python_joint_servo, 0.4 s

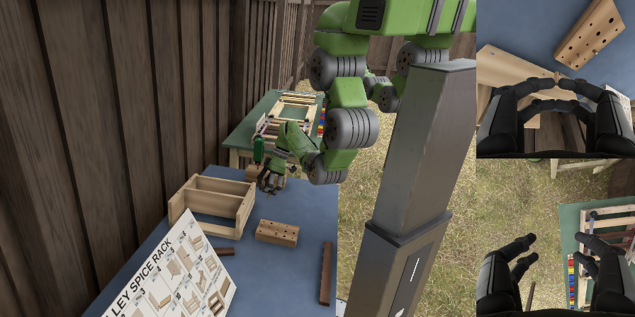R joints 27 28 50 39 120 148 56, 578 -447 343, 6 -1 -100, 80 60 4, 60, tips 19 -38 146, 18 38 147, -18 38 146, -18 -38 147. L joints -21 -44 60 79 27 -136 52, 325 208 139, -5 44 -90, -96 23 17, 3, tips 18 10 131, 18 -9 131, -18 -6 130, -18 6 129. Torso joints 837. Base. Camera -500 873 790, 75 -49 -43, -54 -84 3
right.servo_j([0.470, 0.482, 0.871, 0.676, 2.099, 2.591, 0.984])
right.gripper.move(0.060)
right.move_thumb(0.019, -0.038, 0.146)
right.move_index(0.018, 0.038, 0.147)
right.move_middle(-0.018, 0.038, 0.146)
right.move_ring(-0.018, -0.038, 0.147)
left.servo_j([-0.369, -0.762, 1.054, 1.376, 0.474, -2.381, 0.907])
left.gripper.move(0.003)
left.move_thumb(0.018, 0.010, 0.131)
left.move_index(0.018, -0.009, 0.131)
left.move_middle(-0.018, -0.006, 0.130)
left.move_ring(-0.018, 0.006, 0.129)
torso.move(0.837)
base.move(0.000, 0.000, 0.000)

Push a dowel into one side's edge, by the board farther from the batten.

right.servo_j([0.471, 0.480, 0.875, 0.675, 2.097, 2.593, 0.981])
right.move_ring(-0.018, -0.039, 0.147)
left.servo_j([-0.253, -0.384, 0.998, 1.130, 0.384, -2.408, 0.621])
left.gripper.move(0.000)
left.move_thumb(0.018, 0.007, 0.129)
left.move_index(0.018, -0.002, 0.127)
left.move_middle(-0.018, -0.002, 0.127)
left.move_ring(-0.018, 0.002, 0.127)
